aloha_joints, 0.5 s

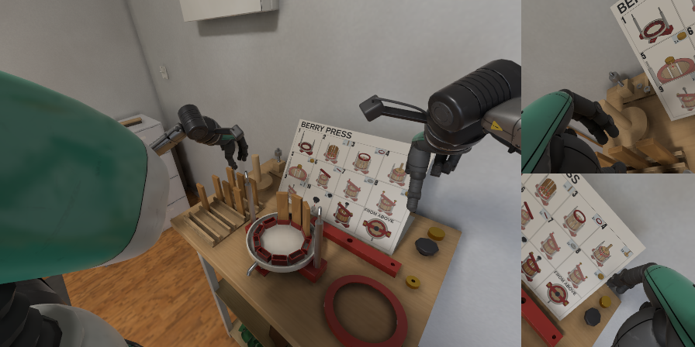R joints 133 65 -100 106 -97 76 -136, 559 -262 292, 0 0 -100, 100 -1 0, 96, tips 15 -12 123, 23 106 124, 6 106 125, -10 40 66, -21 39 60. L joints 78 43 -48 104 42 -88 45, 625 186 221, 15 2 -99, -99 -4 -15, 27, tips 15 -26 124, 24 -68 126, 6 -68 125, -10 -40 66, -21 -39 60. Torso joints 176. Base. Camera 119 -205 580, 71 44 -54, 47 -88 -10
[1.369, 0.755, -0.844, 1.821, 0.731, -1.531, 0.793, 0.28, 0.015, -0.026, 0.124, 0.024, -0.068, 0.126, 0.006, -0.068, 0.125, -0.010, -0.040, 0.066, -0.021, -0.039, 0.060, 2.325, 1.126, -1.740, 1.858, -1.693, 1.331, -2.382, 1.00, 0.015, -0.012, 0.123, 0.023, 0.106, 0.124, 0.006, 0.106, 0.125, -0.010, 0.040, 0.066, -0.021, 0.039, 0.060, 0.176, 0.000, 0.000, 0.000]

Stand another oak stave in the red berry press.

[1.123, 1.175, -0.677, 1.901, 1.129, -1.168, 0.385, 0.29, 0.015, -0.025, 0.124, 0.024, -0.068, 0.126, 0.006, -0.069, 0.125, -0.010, -0.040, 0.066, -0.021, -0.039, 0.060, 2.325, 1.126, -1.741, 1.858, -1.694, 1.332, -2.382, 1.00, 0.015, -0.012, 0.123, 0.023, 0.106, 0.124, 0.006, 0.106, 0.125, -0.010, 0.040, 0.066, -0.021, 0.039, 0.060, 0.176, 0.000, 0.000, 0.000]
